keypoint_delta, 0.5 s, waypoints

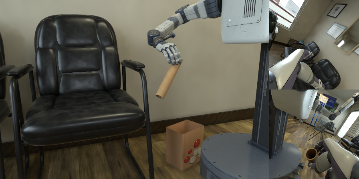R 206 87 1008, 35 89 -30, 15 -37 -91, 37, tips 15 19 124, 21 70 125, 4 72 126, -12 67 121, -27 67 109. L -47 -403 588, -14 22 96, 99 5 13, 96, tips 15 12 123, 21 -106 124, 4 -106 125, -13 -107 122, -28 -104 102. Camera 743, -1 21 98, 100 3 0

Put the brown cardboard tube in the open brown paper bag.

R569606586529471601542512627t500519496i500490498m500494498r500497499l500500500 L500500500
